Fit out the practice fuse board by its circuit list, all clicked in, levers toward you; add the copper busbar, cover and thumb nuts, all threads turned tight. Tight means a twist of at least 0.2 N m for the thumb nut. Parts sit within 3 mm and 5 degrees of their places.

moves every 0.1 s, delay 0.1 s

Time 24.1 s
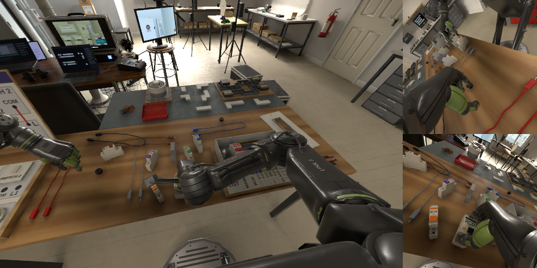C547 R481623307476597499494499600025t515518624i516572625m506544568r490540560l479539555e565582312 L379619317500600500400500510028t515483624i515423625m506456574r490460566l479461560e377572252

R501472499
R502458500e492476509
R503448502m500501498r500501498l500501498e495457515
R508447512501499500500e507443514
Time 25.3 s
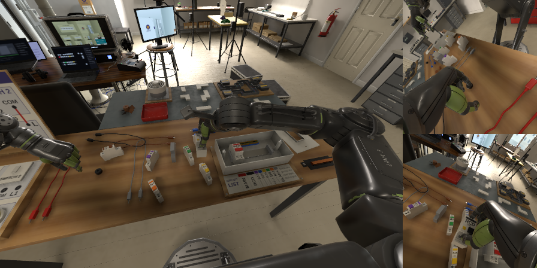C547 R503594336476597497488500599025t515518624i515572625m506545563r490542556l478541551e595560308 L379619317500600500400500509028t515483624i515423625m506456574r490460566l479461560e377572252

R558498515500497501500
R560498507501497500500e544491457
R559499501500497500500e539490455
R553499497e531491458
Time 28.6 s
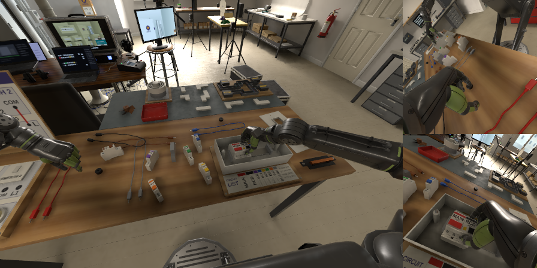C547 R547618344475597497480498598026t514517624i515571625m506545563r490543556l478541551e625561276 L379619317500600500400500509028t515483624i515423625m506456574r490460566l479461560e376572254

hold
R498514497
hold
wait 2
R497504497499501500500
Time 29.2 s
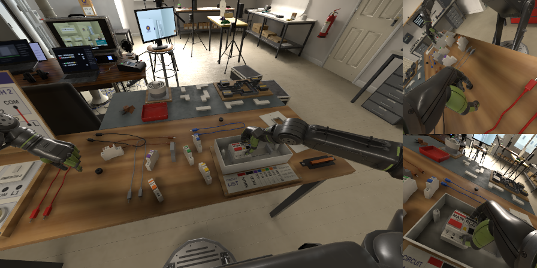C547 R547619344475597496479499598026t514517624i515570625m506545563r490543556l478541551e625561276 L379619318500600500400500510028t515483624i515423625m506456574r490460566l479461560e376572254

R497496497499503500500
R497495497
hold
hold
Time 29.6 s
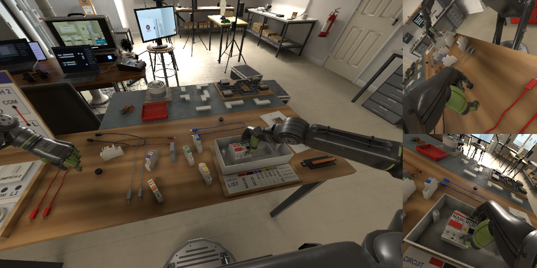C547 R547618343476597495482500598026t513517624i515571625m506545563r490543556l478541551e625561275 L379619317500600500400500510028t515483624i515423625m506456574r490460566l479461560e376572253

hold
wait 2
Rt503512499i502488498
R497496498t500501500i500500501
Rt500498500i500502500
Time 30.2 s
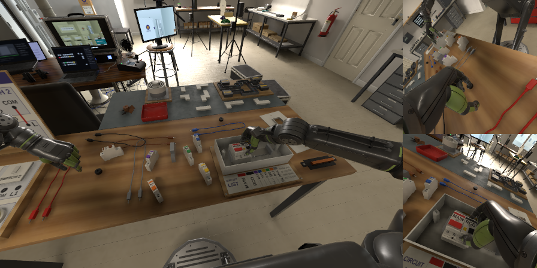C547 R547618343476597496482500598026t513517624i514572625m506545563r490543556l478541551e625561275 L379619317500600500400500509028t515483624i515423625m506456574r490460566l479461560e376572252

R497493498t500496500i500504500
R498482499t501490500i500511499m500499503r500499502l500499501
R497471500t502490500i501513500m500500506r500500504l501497503
R484464504500502500500t502494500i501509500m500500506r500499504l501498505e493492516
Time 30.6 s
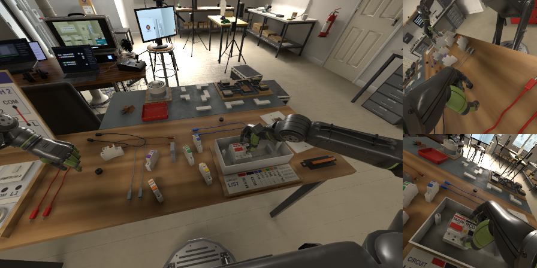C547 R546613343475597496482499598037t513510624i514581625m506544565r490542557l478541551e625560275 L379619317500600500400500509028t515483624i515423625m506456574r490460566l479461560e376572253

R467463508500504500500m500500506r500498506
R451474512500505500500m500499505r500498505
R441490513499506500500t501501500m500499504r500499504l500500502
R437497511500507500500
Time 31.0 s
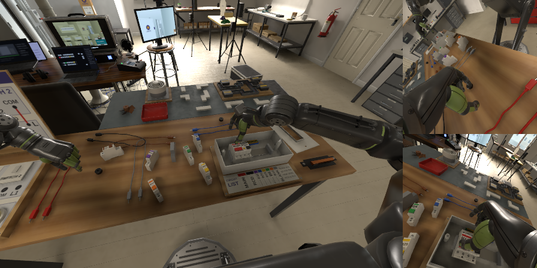C547 R530600347475597497488500599043t514506624i515587626m506543572r490540564l479539556e618559288 L379619317500600500400500510028t515483624i515423625m506456574r490460566l479461560e376572253

R436498508500507500500r500500502l500500502
R436499503500507500500e440506541
R436499499500508500500l501500502e436503535
R436498495501508500500e435504528
